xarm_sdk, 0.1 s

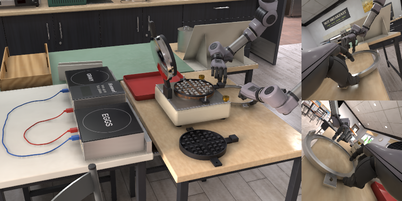R 279 -149 29, 21 44 -87, 22 85 48, 32, tips 17 17 124, 24 85 125, 5 43 75, -11 40 66, -27 38 59. L 223 28 27, -12 -55 -83, -32 81 -49, 28, tips 16 -20 124, 24 -81 125, 5 -44 74, -11 -40 66, -27 -37 59. Base. Camera 1037 1306 747, -23 -86 -45, -97 26 0
right.set_servo_cartesian([278.8, -148.6, 29.2, 151.3, 4.8, 163.0])
right.set_gripper_position(287)
right.move_thumb(17.3, 16.8, 124.2)
right.move_index(24.0, 85.3, 125.4)
right.move_middle(5.0, 43.2, 74.5)
right.move_ring(-11.3, 40.4, 65.8)
right.move_little(-27.1, 38.0, 59.1)
left.set_servo_cartesian([223.3, 27.7, 27.0, -149.3, -15.9, -167.8])
left.set_gripper_position(244)
left.move_thumb(15.7, -19.7, 123.8)
left.move_index(23.6, -81.1, 125.3)
left.move_middle(5.0, -43.5, 74.4)
left.move_ring(-11.3, -40.2, 65.8)
left.move_little(-27.0, -37.4, 59.3)
base.move(0.0, 0.0, 0.0)

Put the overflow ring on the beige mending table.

right.set_servo_cartesian([277.8, -148.4, 28.3, 150.8, 4.4, 162.8])
right.set_gripper_position(260)
right.move_thumb(23.3, 18.8, 124.2)
right.move_index(24.3, 85.7, 125.4)
right.move_middle(5.0, 43.2, 73.7)
right.move_ring(-11.6, 40.7, 65.1)
right.move_little(-27.2, 38.0, 59.1)
left.set_servo_cartesian([222.4, 28.6, 27.1, -148.9, -15.9, -167.8])
left.set_gripper_position(109)
left.move_thumb(15.7, -24.7, 122.8)
left.move_index(23.9, -81.4, 125.3)
left.move_middle(5.0, -43.5, 74.5)
left.move_ring(-11.6, -40.9, 65.0)
left.move_little(-27.4, -37.9, 58.6)
